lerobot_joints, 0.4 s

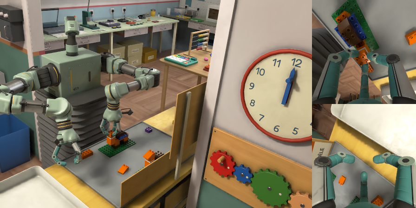R joints 108 65 -114 125 -142 87 40, 497 -353 933, 46 -14 -88, -89 -2 -46, 47, tips 0 -32 132, 27 16 133, -27 15 132. L joints 91 7 -90 101 -120 110 58, 404 -50 918, -7 1 -100, 100 -2 -7, 25, tips 0 16 143, 21 -10 145, -20 -9 145. Torso joints 323. Base. Camera 1359 -930 1723, -55 71 -44, 76 64 8
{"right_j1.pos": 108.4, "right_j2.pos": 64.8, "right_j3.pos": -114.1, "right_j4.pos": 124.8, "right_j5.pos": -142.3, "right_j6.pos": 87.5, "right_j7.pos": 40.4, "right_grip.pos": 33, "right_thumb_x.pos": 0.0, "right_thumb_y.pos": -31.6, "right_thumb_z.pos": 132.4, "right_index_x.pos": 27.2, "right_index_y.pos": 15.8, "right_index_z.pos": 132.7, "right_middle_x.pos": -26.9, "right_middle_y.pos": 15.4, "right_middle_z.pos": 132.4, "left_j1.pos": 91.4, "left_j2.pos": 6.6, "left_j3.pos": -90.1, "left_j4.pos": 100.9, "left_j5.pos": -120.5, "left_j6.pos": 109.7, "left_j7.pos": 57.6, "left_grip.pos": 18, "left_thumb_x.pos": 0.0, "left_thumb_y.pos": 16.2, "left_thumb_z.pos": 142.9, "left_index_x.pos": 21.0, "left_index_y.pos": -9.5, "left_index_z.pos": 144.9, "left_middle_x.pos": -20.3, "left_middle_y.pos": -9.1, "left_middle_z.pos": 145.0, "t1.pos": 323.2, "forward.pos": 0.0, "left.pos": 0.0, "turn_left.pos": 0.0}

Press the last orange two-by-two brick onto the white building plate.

{"right_j1.pos": 108.3, "right_j2.pos": 64.7, "right_j3.pos": -114.1, "right_j4.pos": 124.6, "right_j5.pos": -142.2, "right_j6.pos": 87.4, "right_j7.pos": 40.3, "right_grip.pos": 33, "right_thumb_x.pos": 0.0, "right_thumb_y.pos": -30.9, "right_thumb_z.pos": 132.5, "right_index_x.pos": 27.5, "right_index_y.pos": 15.6, "right_index_z.pos": 132.7, "right_middle_x.pos": -27.2, "right_middle_y.pos": 14.9, "right_middle_z.pos": 132.1, "left_j1.pos": 91.0, "left_j2.pos": 6.5, "left_j3.pos": -90.6, "left_j4.pos": 100.5, "left_j5.pos": -120.7, "left_j6.pos": 109.4, "left_j7.pos": 57.4, "left_grip.pos": 16, "left_thumb_x.pos": 0.0, "left_thumb_y.pos": 17.1, "left_thumb_z.pos": 142.9, "left_index_x.pos": 22.3, "left_index_y.pos": -9.6, "left_index_z.pos": 144.9, "left_middle_x.pos": -21.2, "left_middle_y.pos": -9.1, "left_middle_z.pos": 144.9, "t1.pos": 323.1, "forward.pos": 0.0, "left.pos": 0.0, "turn_left.pos": 0.0}
